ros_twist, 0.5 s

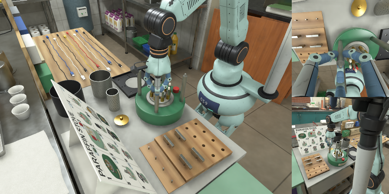R 437 32 189, -1 0 -100, -61 -79 0, 13, tips 0 -14 146, 13 7 145, -13 7 146. Base. Camera 789 478 627, -43 -64 -64, -83 56 0

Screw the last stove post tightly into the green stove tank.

twist: {linear: {x: -0.001, y: 0.001, z: 0.000}, angular: {x: -0.01, y: 0.00, z: -1.16}}
gripper: {position: 0.000}
thumb: {thumb_x: 0.000, thumb_y: 0.000, thumb_z: 0.000}
index: {index_x: 0.000, index_y: 0.000, index_z: 0.000}
middle: {middle_x: 0.000, middle_y: 0.000, middle_z: 0.000}
cmd_vel: {linear: {x: 0.000, y: 0.000}, angular: {z: 0.000}}
